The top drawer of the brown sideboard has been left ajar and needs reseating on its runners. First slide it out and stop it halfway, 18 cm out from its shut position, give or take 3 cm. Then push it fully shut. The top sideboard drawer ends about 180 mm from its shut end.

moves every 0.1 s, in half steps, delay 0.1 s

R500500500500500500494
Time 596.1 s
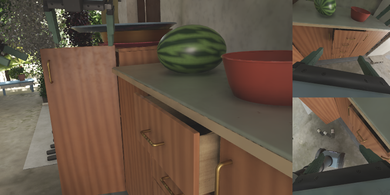C516 R460510395493590543600509498110e483475300 L398523441588548505505501400110e281509466

R505514503497502501500
R514534509491504500484
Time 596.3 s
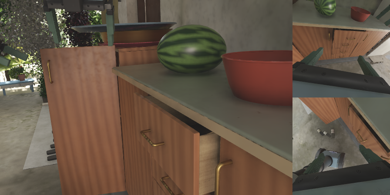C516 R461511395493590542600509497104e483475301 L398523441588548505505501400110e281509466

R522560515484506501500
R526582519479508499490
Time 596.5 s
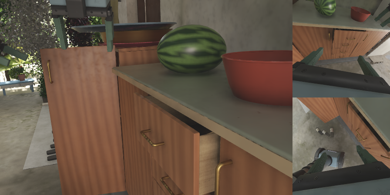C516 R463517397493592538599509495093e486477305 L398523441588548505505501400110e281509466

R525596518476508495500
R520600518473506492489
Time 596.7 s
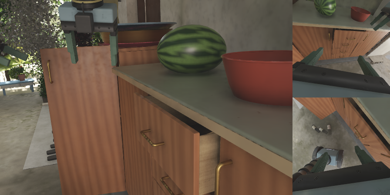C516 R466527399496595529599507491083e490481311 L398523441588548505505501400110e281509466

R515600514472504489500
R512600512472504484490
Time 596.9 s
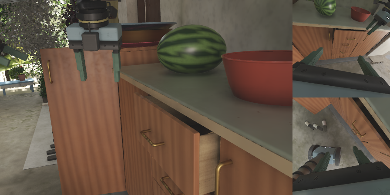C516 R467538401500598519599503489072e493490320 L398523441588548505505501400110e281509466

R511600510471502477500
R512600508470498470490
